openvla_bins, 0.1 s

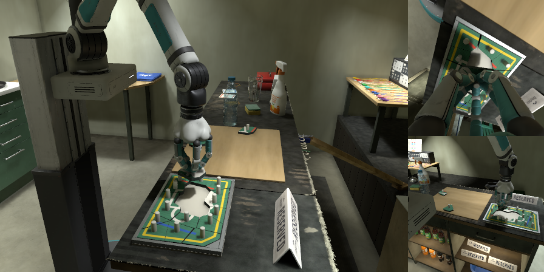R -32 85 869, 0 92 38, 79 24 -57, 6, tips 0 -11 145, 11 -3 145, 7 9 145, -6 9 145, -9 -3 145. Base. Camera 505, 0 -93 -38

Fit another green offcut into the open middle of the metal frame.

130 137 114 128 110 121 28 128 128 128 128 128 128 128 128 128 128 128 128 128 128 128 128 128 128
